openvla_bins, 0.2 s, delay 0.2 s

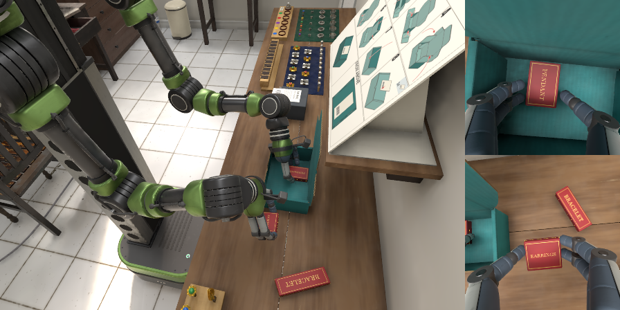R 98 170 711, 45 65 62, -23 75 -62, 50, tips 0 -33 145, 12 34 146, -12 34 146. L 201 51 929, 40 65 65, -23 75 -62, 55, tips 0 37 145, 12 -36 147, -12 -36 146. Base. Camera 1581, -9 -65 -76

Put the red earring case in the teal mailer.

128 128 128 128 128 128 73 128 128 128 128 128 128 128 128 128 126 109 106 128 128 128 112 128 128 128 128 128 128 128 128 128 128 128 128
